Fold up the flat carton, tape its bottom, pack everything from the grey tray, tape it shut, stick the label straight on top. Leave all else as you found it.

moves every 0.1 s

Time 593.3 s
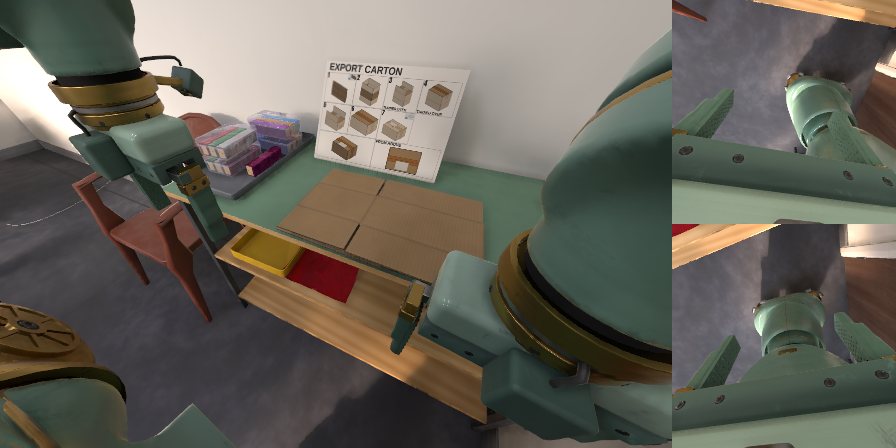C543 R526562262500600499586499449110e596521250 L449551305500600499586500449110e380508289 E530543

hold
R500498499 L500498499
R500494499e500488495 L499494499e500491495
R499489499e500478490 L499489498e499482492
R499484498501500500500e499472487 L499484498501500500500e499474490
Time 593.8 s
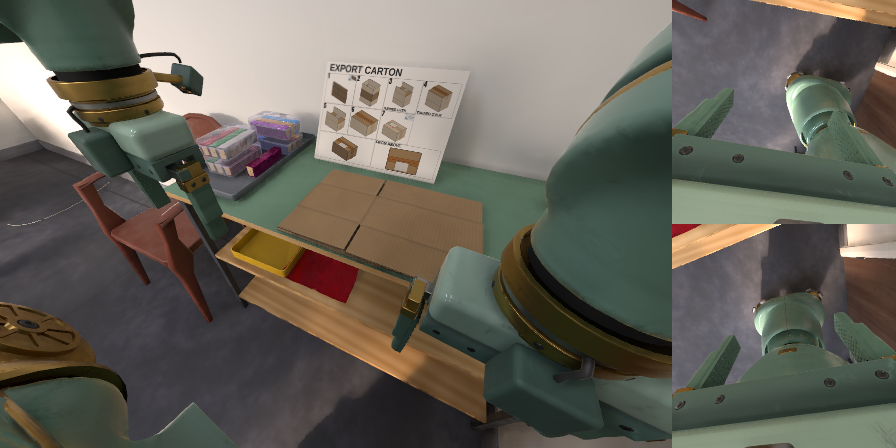C543 R527562263501600499586499449110e597518249 L449550305500600499586500449110e380506287 E530543

R499480498e498470486 L499480498e500470490
R500476499e497468486 L500476499e500468489
R500474499e497469486 L500474500e501468489
R500477499e497473488 L499478499e500472492
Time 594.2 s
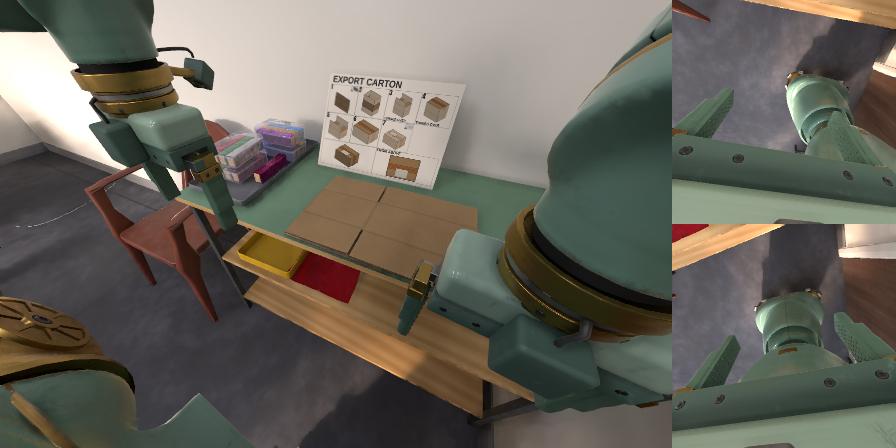C543 R529561267501600500586499449110e598514247 L452549309500600500586500449110e383501287 E530543

R500479499e496474489 L500480499501500499500e500473493
R499478500e496473489 L500478499e500471493
R499477499e496472489 L500477499e501470493
R500477499e496473489 L500476500500500500500e502470494
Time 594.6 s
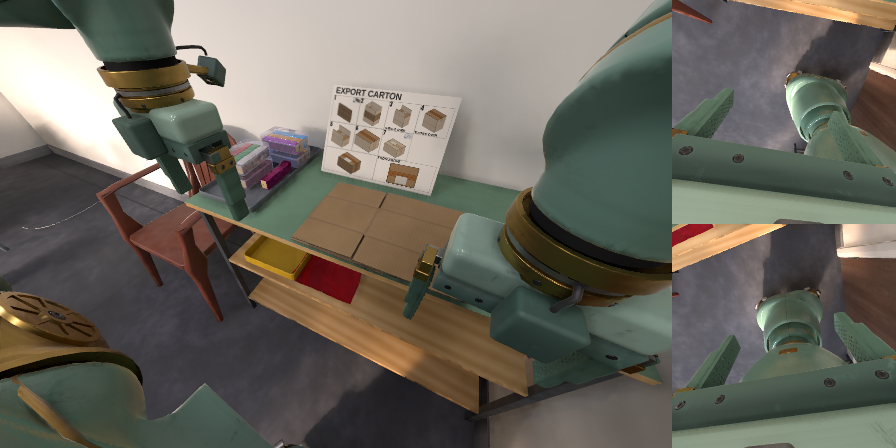C543 R531561271501600500586499449110e599512246 L454549313500600500586500449110e386498289 E530543

R501479500e497475490 L500479500e502472495
R501479500e496475490 L500479500e501473495
R500479500e496475491 L500479500e501473495
R499478499e496475491 L499477499e502473495
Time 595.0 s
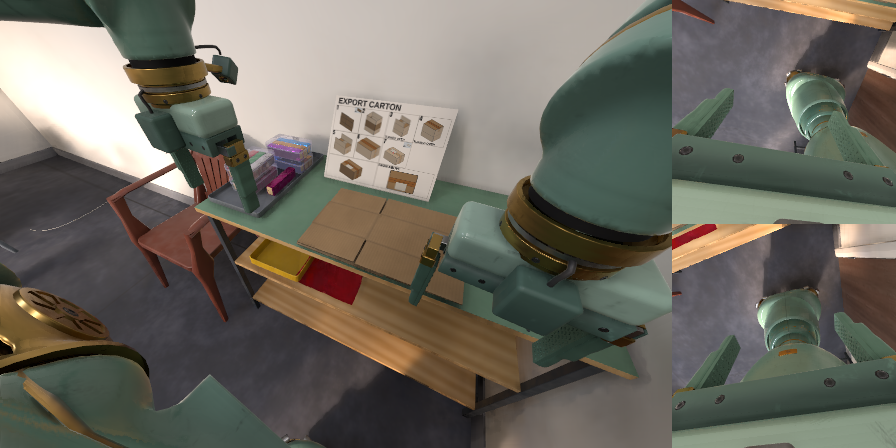C543 R534561275501600500586499449110e600511246 L457550318500600500586500449110e389496290 E530543

R500479499e496476492 L500479499e501474495
R500479500e496476492 L500479500e502473496
R500479500e496476492 L500479500e502473496
R500478500e496474492 L500478500e502473496
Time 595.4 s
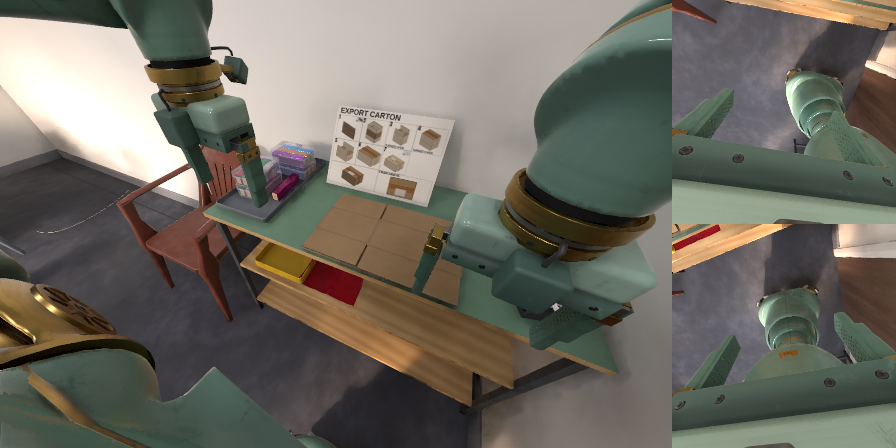C543 R536562279501600500586499449110e601510246 L459550321500600500586500449110e392494292 E530543

R500478499e496474492 L500478500e502473496
R500477499e496474492 L500477500e502473496
R500477500e496475493 L500477500e502473496
R500478500e496476494 L500478499e502474497
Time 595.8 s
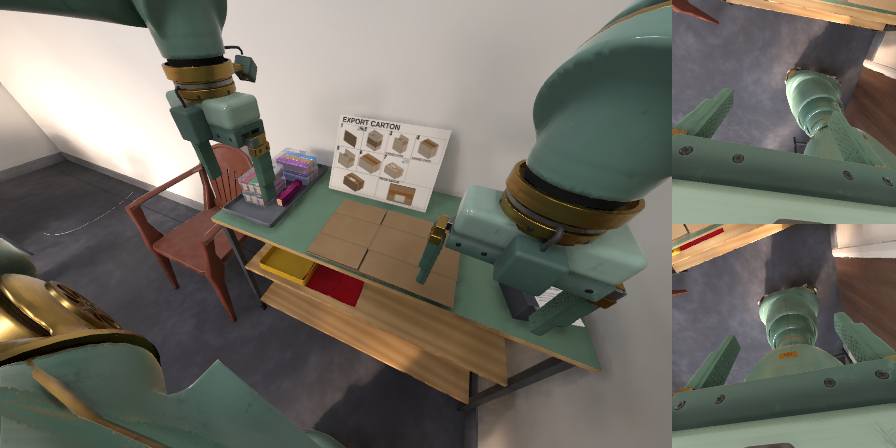C543 R538562282501600500586499449110e601509246 L461550325500600500586500449110e395492294 E530543

R500478500e496475494 L500478500500500500500e503473497
R500478500e496474493 L500477500e503473497
R501477500e496474494 L500478500e503473497
R500480500e497476495 L500480500500500500500e503474498
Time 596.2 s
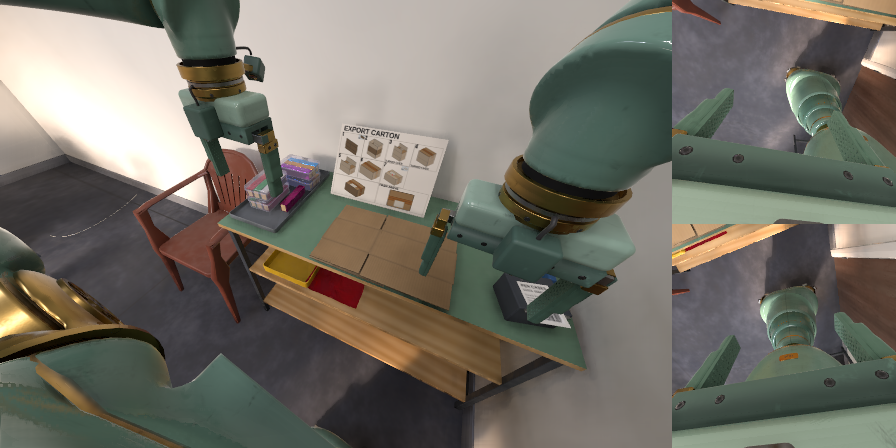C543 R540563286501600500586499449110e601508247 L463551328500600500586500449110e398490296 E530543

R500484500e497479496 L500484500e503477500
R500489500e498485497 L500489500e502484500
Re499491498 L500494500e502491500
L500498500
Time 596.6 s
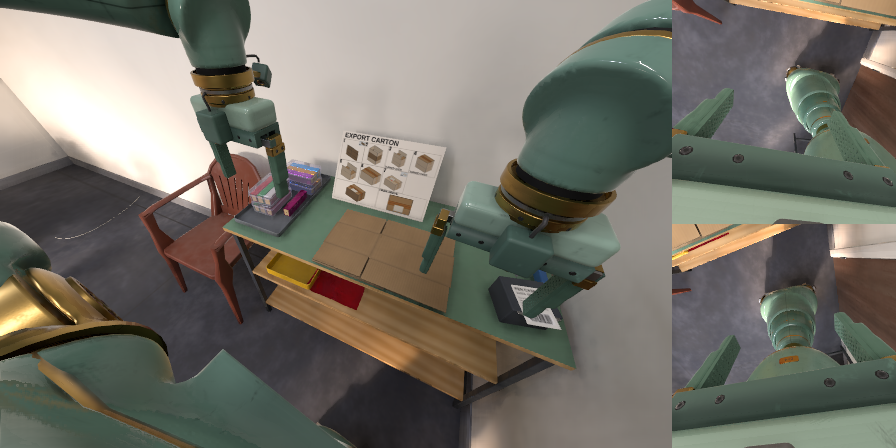C543 R541565288501600500586499449110e602508248 L464553330500600500586500449110e400490298 E530543

hold
R500498500
R500498500
hold
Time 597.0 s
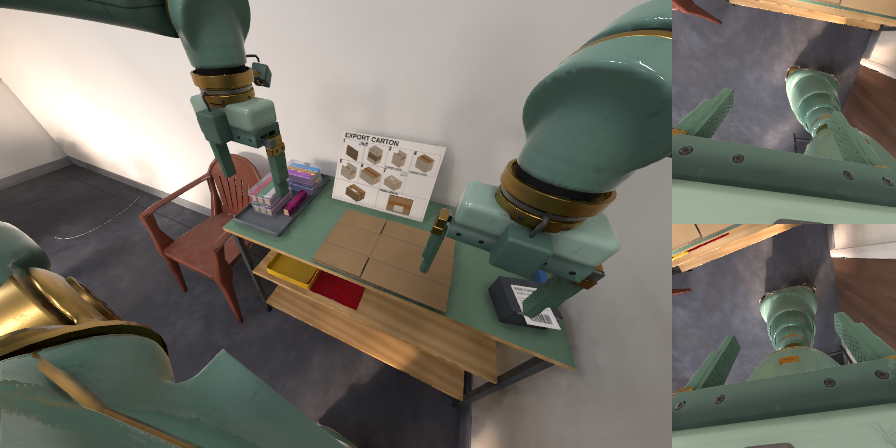C543 R541565288501600500586499449110e602508247 L464553330500600500586500449110e400490298 E530543

B500503501
B502511504
B504523508
L497501502499500500500 B505535511
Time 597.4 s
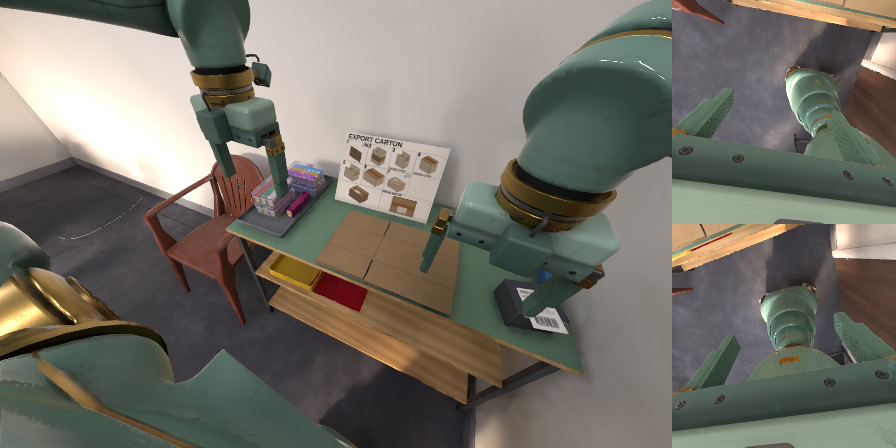C543 R541565288500600500586500449110e601508248 L464553330500600500586500449110e399490299 E530543

B506544514
L498500501 B507549516
B508550516
B507548515
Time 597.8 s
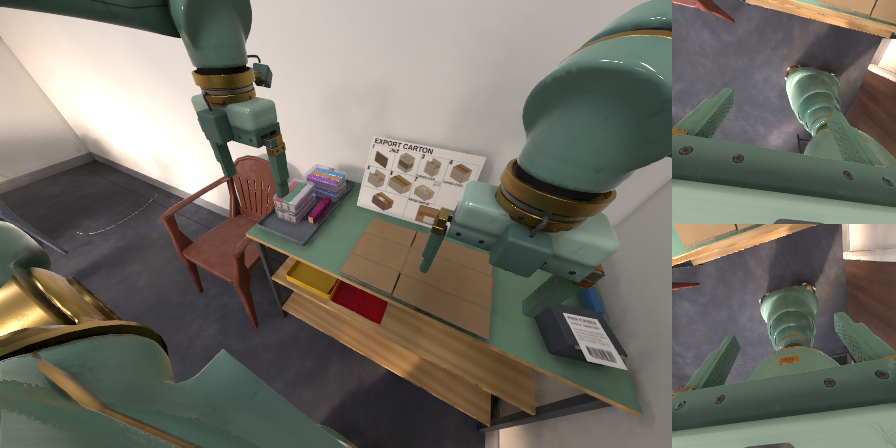C543 R541565288501600500586499449110e602508247 L464553330500600499586500449110e400490298 E530543

B506542514
B505533511
B504522507
B502510503
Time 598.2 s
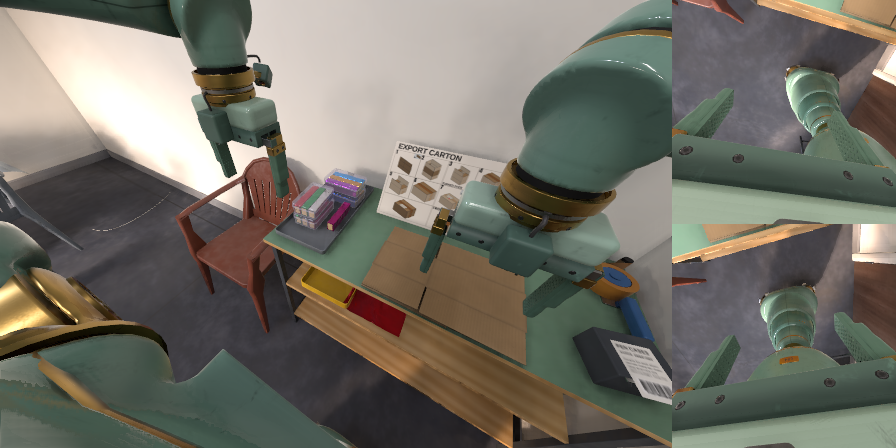C543 R541565288501600499586499449110e603508247 L464553330500600499586499449110e401490297 E530543

hold
hold
hold
hold
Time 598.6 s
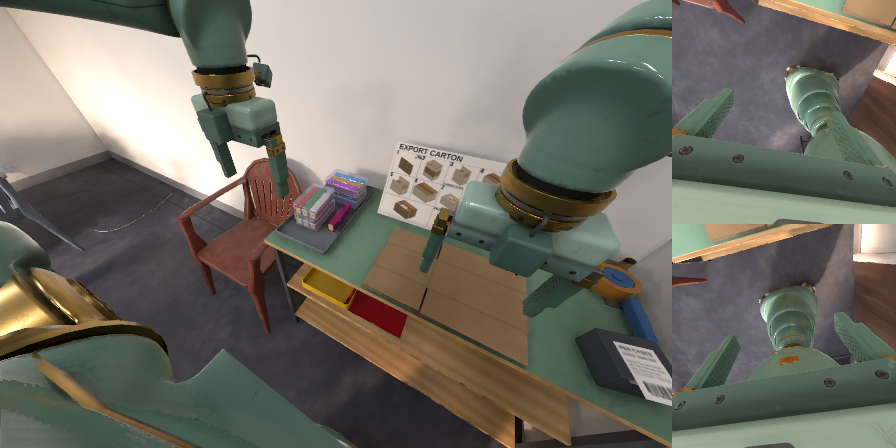C543 R541565288501600500586499449110e601508248 L464553330500600499586500449110e400490298 E530543

hold
hold
hold
hold
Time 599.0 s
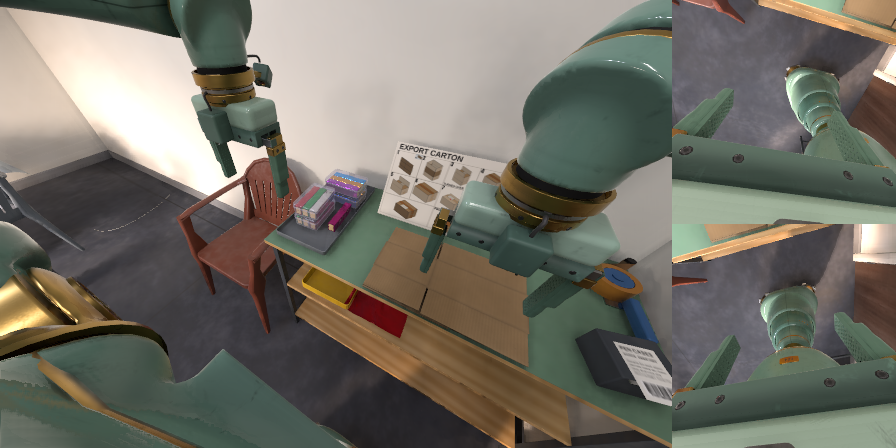C543 R541565288501600500586499449110e602508247 L464553330500600499586500449110e400490298 E530543

L501500500499498498500
L503501499498494495500
L505501499496490492500e492507500
L508501499494486489500e490509499
